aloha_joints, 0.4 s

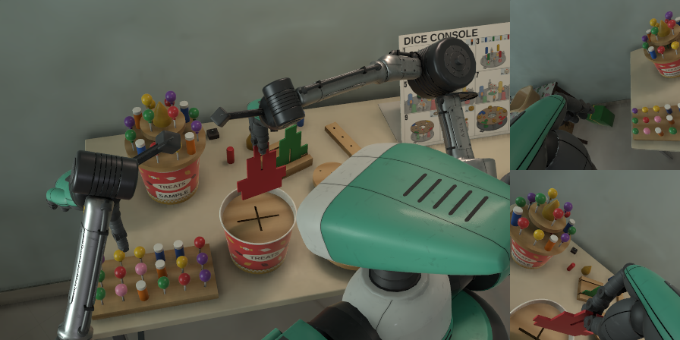R joints 147 29 -94 108 93 -105 101, 468 -62 321, 0 -2 -100, 88 -48 1, 0, tips 14 38 125, 24 49 125, 6 54 125, -10 43 56, -22 42 51. L joints 132 66 -56 105 93 -115 39, 422 300 435, 0 0 -100, -100 0 0, 96, tips 15 12 123, 21 -106 124, 4 -106 125, -13 -107 122, -28 -104 102. Torso joints 144. Base. Camera -137 486 1126, 51 -45 -73, -66 -75 0
[2.305, 1.147, -0.977, 1.836, 1.618, -2.009, 0.679, 1.00, 0.015, 0.012, 0.123, 0.021, -0.106, 0.124, 0.004, -0.106, 0.125, -0.013, -0.107, 0.122, -0.028, -0.104, 0.102, 2.569, 0.506, -1.638, 1.880, 1.630, -1.838, 1.766, 0.00, 0.014, 0.038, 0.125, 0.024, 0.049, 0.125, 0.006, 0.054, 0.125, -0.010, 0.043, 0.056, -0.022, 0.042, 0.051, 0.144, 0.000, 0.000, 0.000]

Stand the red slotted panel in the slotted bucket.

[2.304, 1.149, -0.977, 1.838, 1.619, -2.008, 0.680, 1.00, 0.015, 0.012, 0.123, 0.021, -0.106, 0.124, 0.004, -0.106, 0.125, -0.013, -0.107, 0.122, -0.028, -0.104, 0.102, 2.518, 0.473, -1.663, 1.963, 1.621, -1.809, 1.912, 0.00, 0.018, 0.055, 0.119, 0.022, 0.043, 0.123, 0.006, 0.048, 0.122, -0.010, 0.044, 0.055, -0.021, 0.042, 0.051, 0.144, 0.000, 0.000, 0.000]
